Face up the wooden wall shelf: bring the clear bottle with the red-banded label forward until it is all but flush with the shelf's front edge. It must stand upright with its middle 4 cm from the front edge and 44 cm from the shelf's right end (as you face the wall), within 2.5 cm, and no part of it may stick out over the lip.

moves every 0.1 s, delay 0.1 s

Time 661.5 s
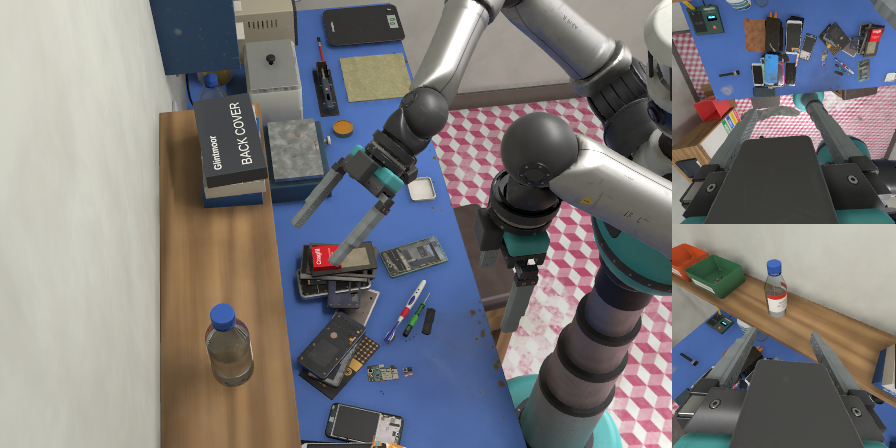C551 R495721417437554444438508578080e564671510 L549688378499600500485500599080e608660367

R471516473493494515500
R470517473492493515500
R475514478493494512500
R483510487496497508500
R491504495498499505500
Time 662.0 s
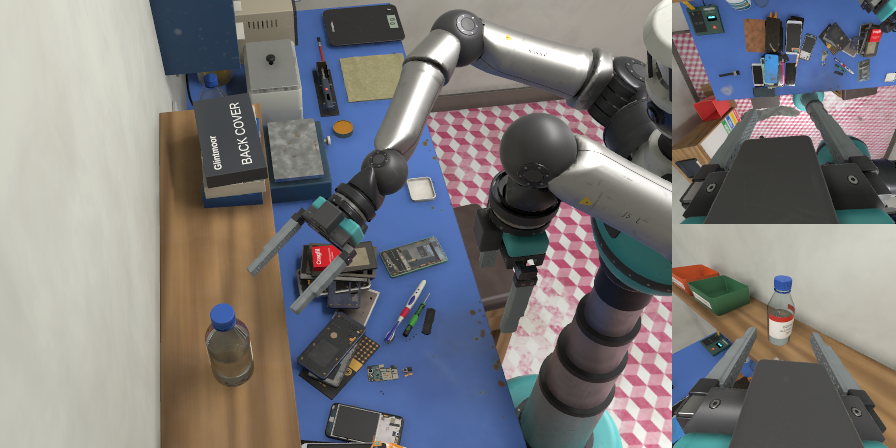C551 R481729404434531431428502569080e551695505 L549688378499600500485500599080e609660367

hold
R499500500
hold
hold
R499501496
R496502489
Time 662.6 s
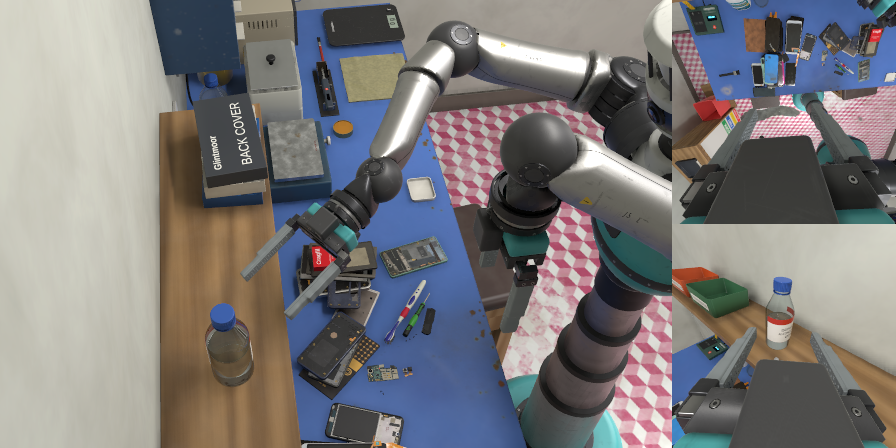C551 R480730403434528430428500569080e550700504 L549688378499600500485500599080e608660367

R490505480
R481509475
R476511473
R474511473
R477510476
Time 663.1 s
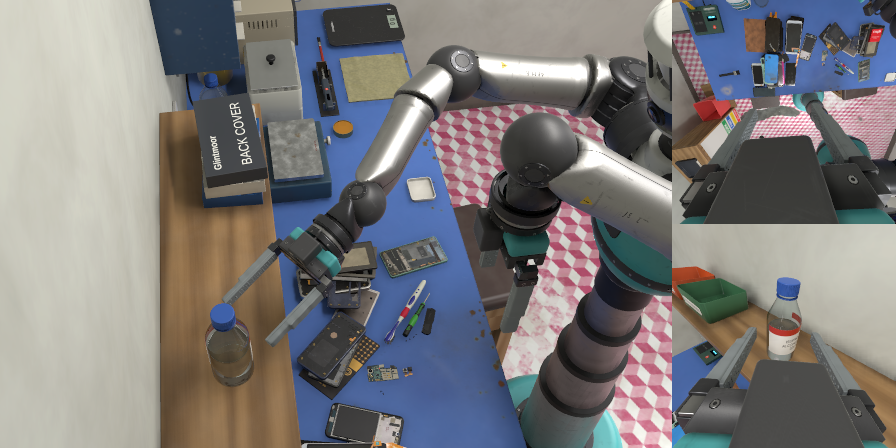C551 R472733392434528430428500569080e549703489 L549688378499600500485500599080e608660367

R482508480
R487504486
R492500491500500501500
R496497494
hold
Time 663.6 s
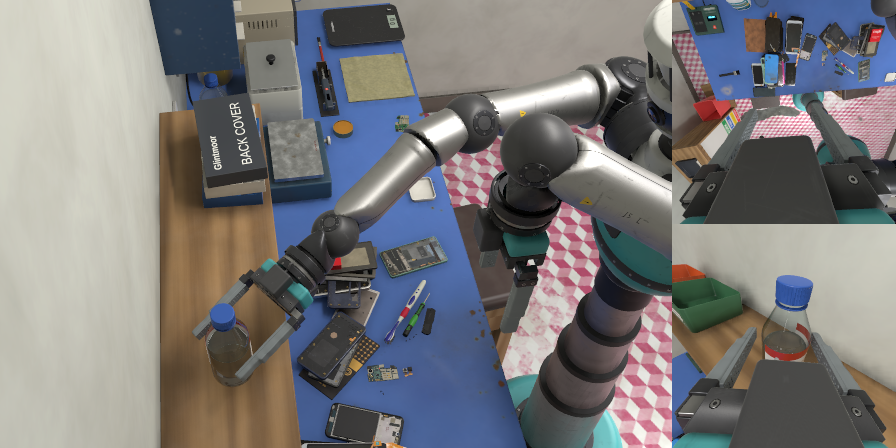C551 R463737383434528430428500569080e554707467 L549688378499600500485500599080e608660367

hold
hold
R500500501500500500460
R500500500500500500460
R499500500500500500460
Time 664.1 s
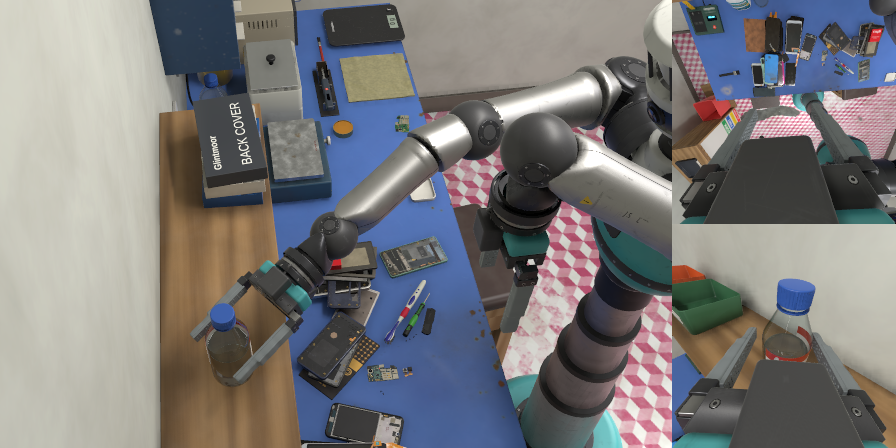C551 R463737382434528431428500569078e554707465 L549688378499600500485500599080e608660367

R500500500500500500460
R501500500500500500460
R501501500500500500490
R500501500500500500490
R500501500500500500490
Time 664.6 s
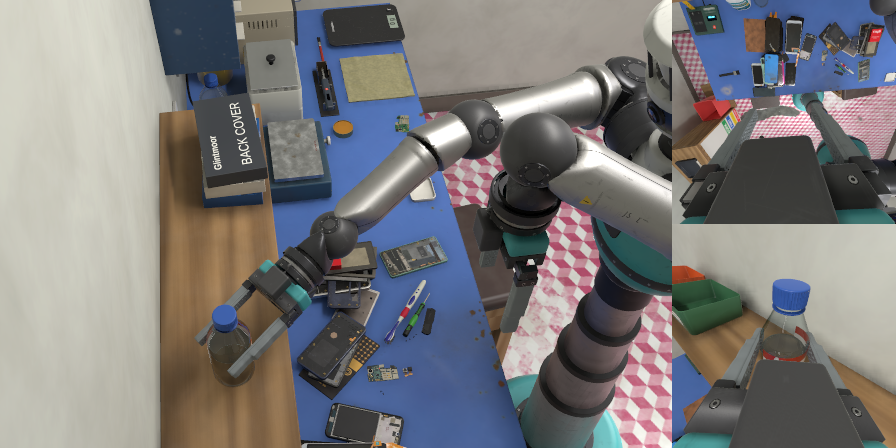C551 R463737382433527431428500569059e554707465 L549688378499600500485500599080e608660367

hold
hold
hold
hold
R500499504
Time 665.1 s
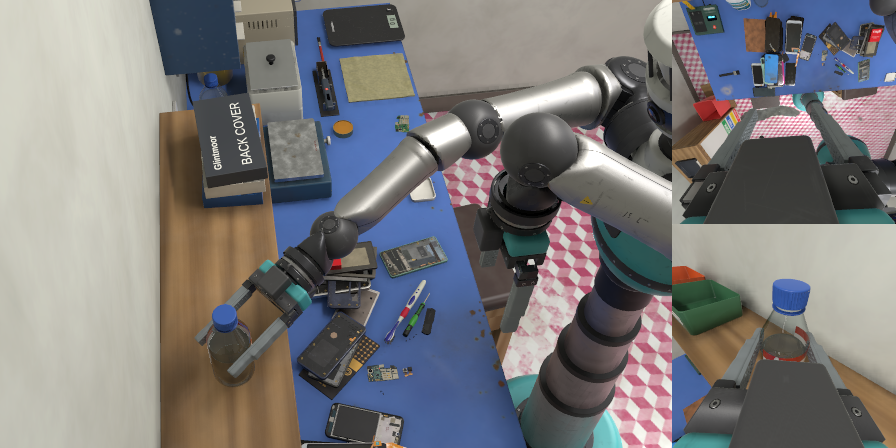C551 R463737382433527431428500569059e554708465 L549688378499600500485500599080e608660367

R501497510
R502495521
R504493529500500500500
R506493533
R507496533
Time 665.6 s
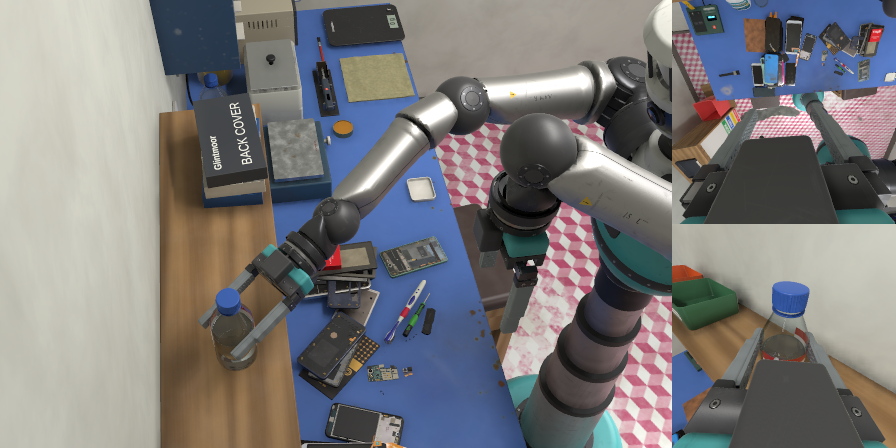C551 R464735390433527431428500569059e550705479 L549688378499600500485500599080e608660367

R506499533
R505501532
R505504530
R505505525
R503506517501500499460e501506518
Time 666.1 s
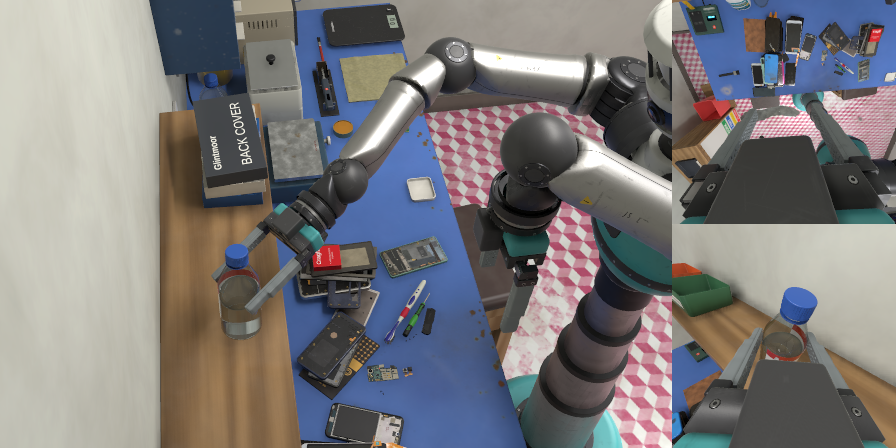C551 R467734407433527430428500569063e548705501 L549688378499600500485500599080e608660367

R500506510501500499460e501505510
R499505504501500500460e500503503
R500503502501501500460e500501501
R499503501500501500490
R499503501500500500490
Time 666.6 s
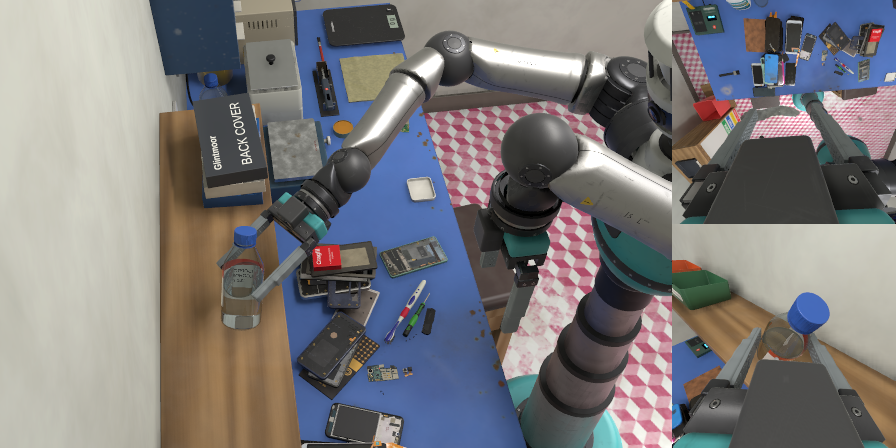C551 R468735412434527430428500569066e549708507 L549688378499600500485500599080e608660367

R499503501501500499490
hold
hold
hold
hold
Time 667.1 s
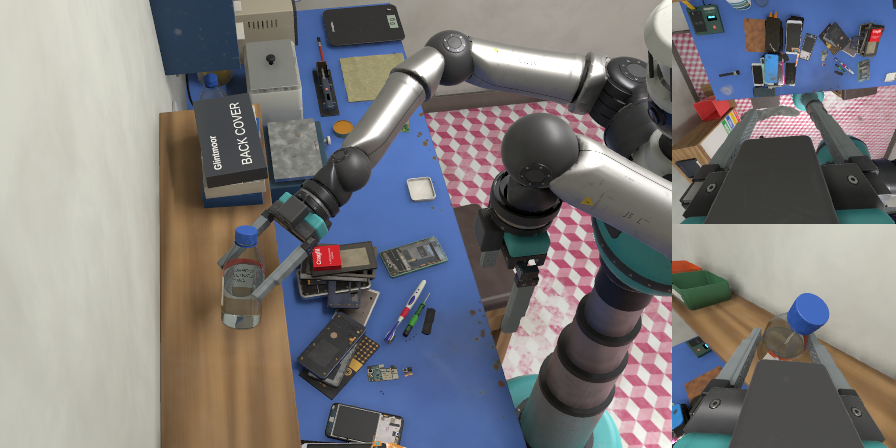C551 R468735412434527430427501569066e549707507 L549688378499600500485500599080e608660367

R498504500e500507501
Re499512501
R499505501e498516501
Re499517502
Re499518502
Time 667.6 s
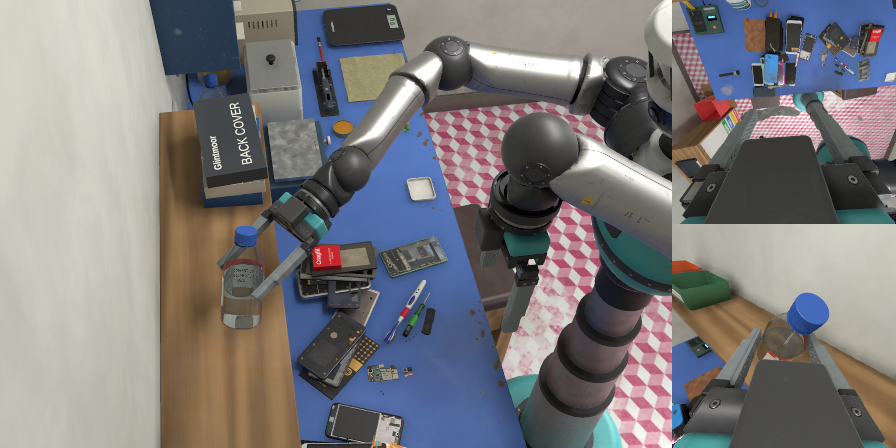C551 R468734412434527430428500569066e549712508 L549688378499600500485500599080e608660367

Re499519499
R499502501502500498500
R499498502503500497500
R500495503506501494500e499479495
R503495503510501491490
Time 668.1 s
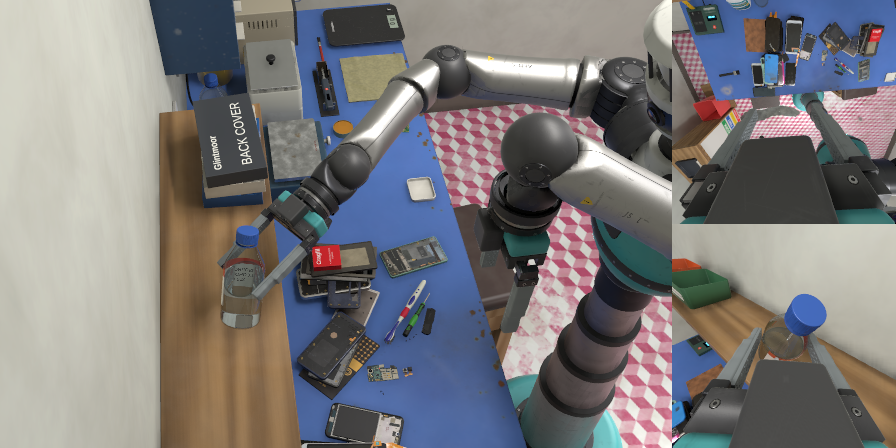C551 R468734413434529431427500569064e548715508 L549688378499600500485500599080e608660367

R504497504512500489460
R505499504513500488490
R506500504512500488490
R506500503510500490490
R504500502507500493500
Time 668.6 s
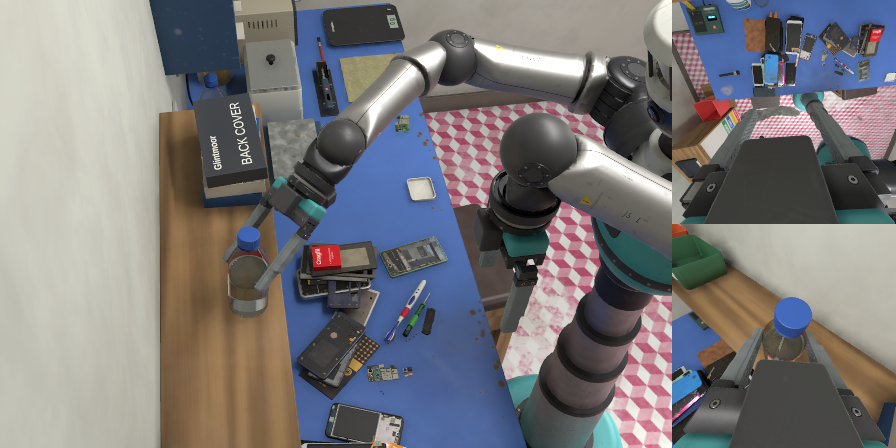C551 R470733415442556440428500569060e549703502 L549688378499600500485500599080e609660367

R502500501504500496500
R501500501501500498500
hold
R500500501500500500500
hold
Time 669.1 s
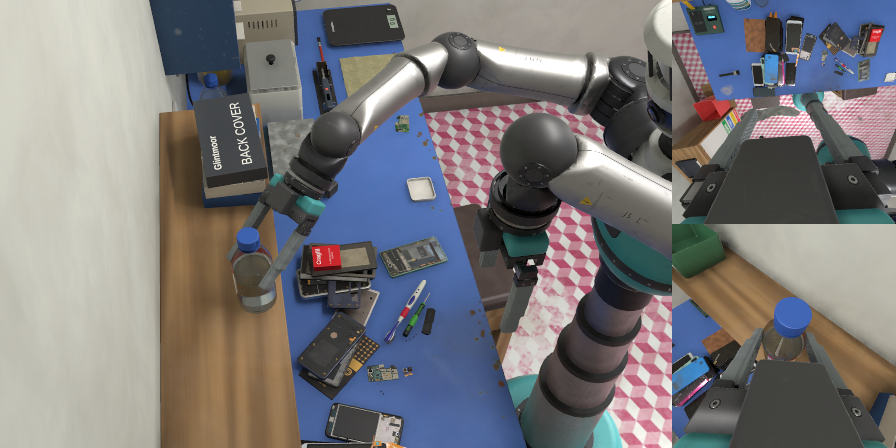C551 R471734416447564445428500569060e549702499 L549688378499600500485500599080e609660367

hold
R499500499502500501500
R497501499504500502500
R498501499
R499503500
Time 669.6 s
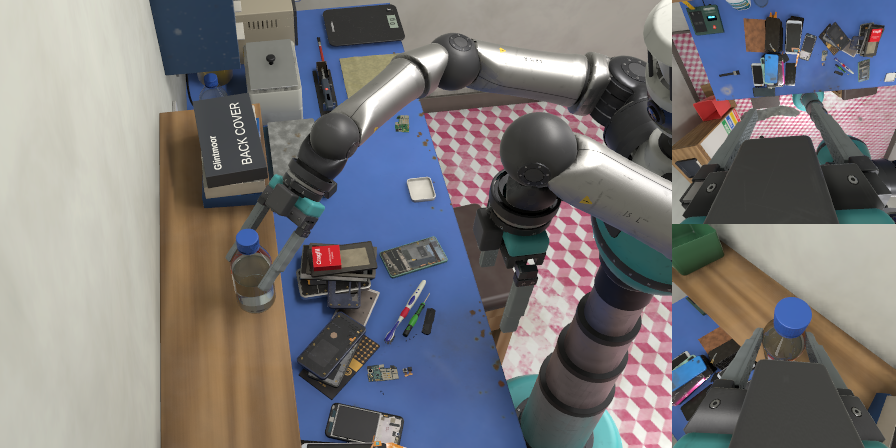C551 R471734415446565447428497569060e549701497 L549688378499600500485500599080e609660367

R500502501500500500500
hold
hold
R500502500501500500520
hold
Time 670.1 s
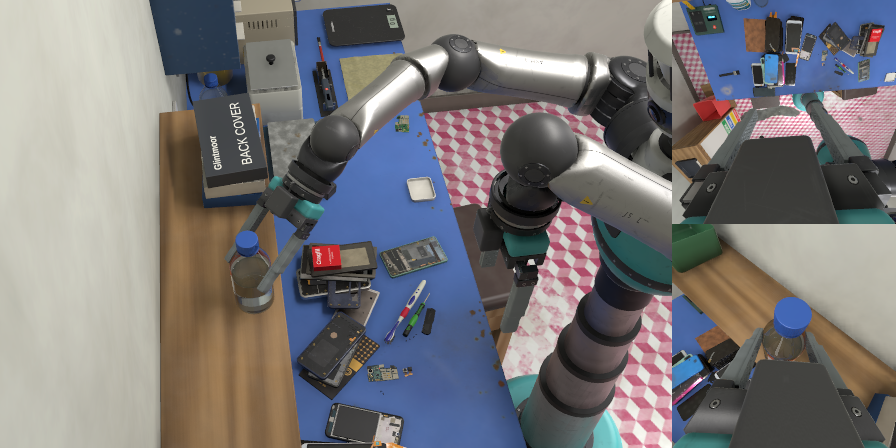C551 R471735415446565447428496569060e549702497 L549688378499600500485500599080e609660367

hold
R500500500
hold
hold
R503496503
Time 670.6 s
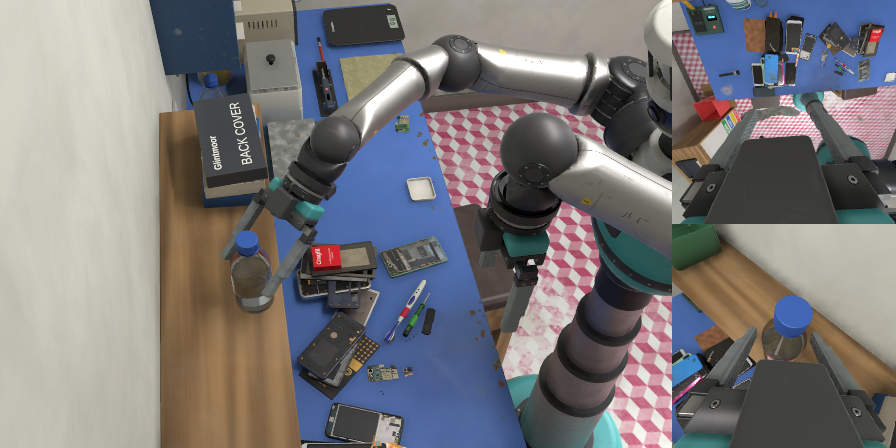C551 R471735416446566448428496569080e549702497 L549688378499600500485500599080e609660367

R507490507
R514482514
R520476519
R522472522
R522472521
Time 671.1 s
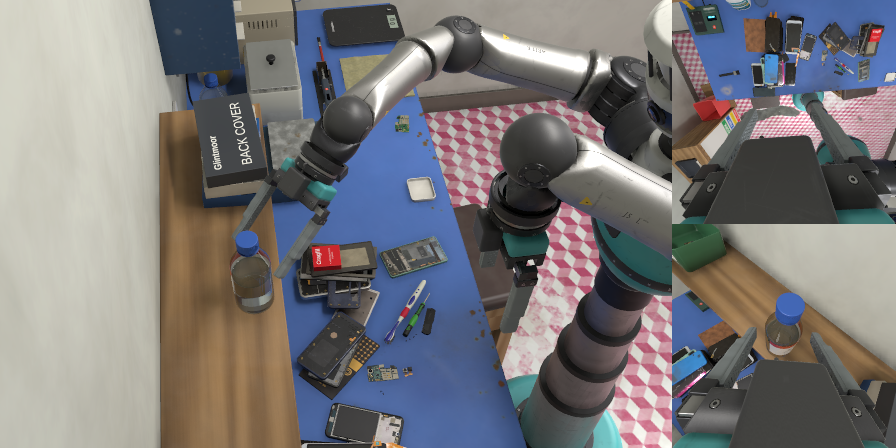C551 R476728421446566448428495569080e551697505 L549688378499600500485500599080e609660367

R522472521
R522474520499500499500
R518478517
R513485512e509490513
R506493506
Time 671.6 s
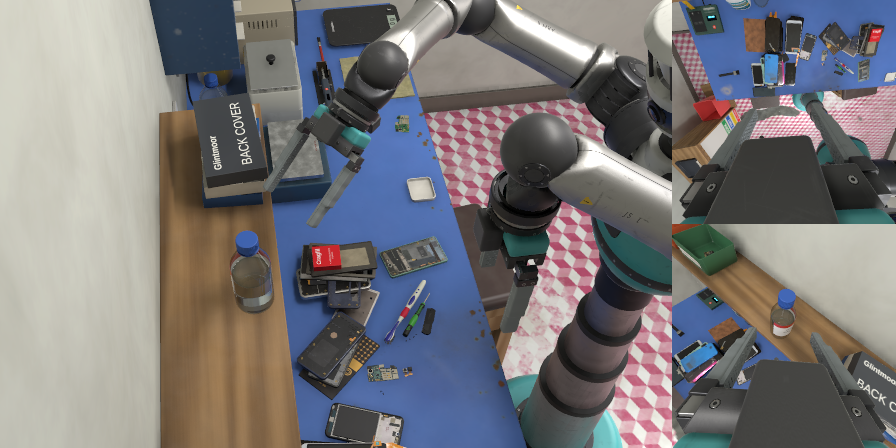C551 R488714432446565447428496569080e556690519 L549688378499600500485500599080e609660367

hold
hold
hold
hold
hold
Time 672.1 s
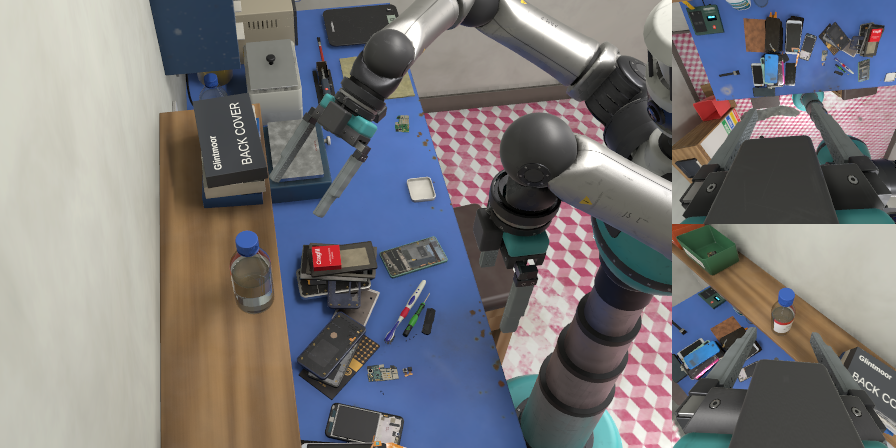C551 R489712434446566447428496569080e558688521 L549688378499600500485500599080e609660367

hold
R500500500
hold
hold
hold
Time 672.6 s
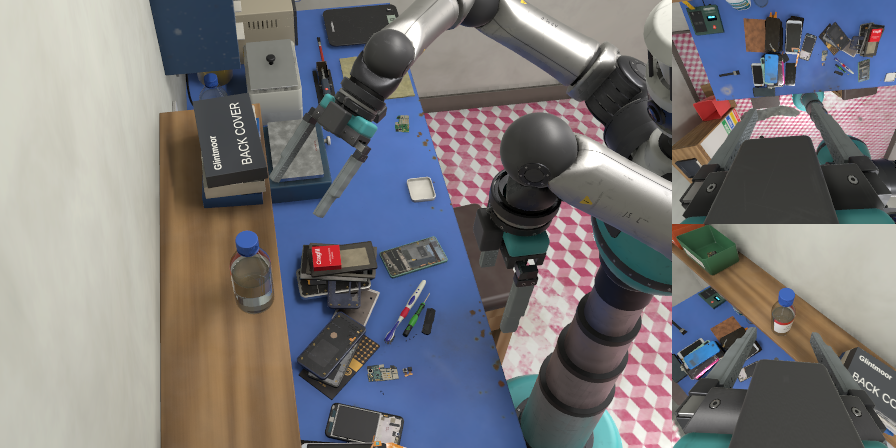C551 R489712434446566447428496569080e558688521 L549688378499600500485500599080e609660367

done
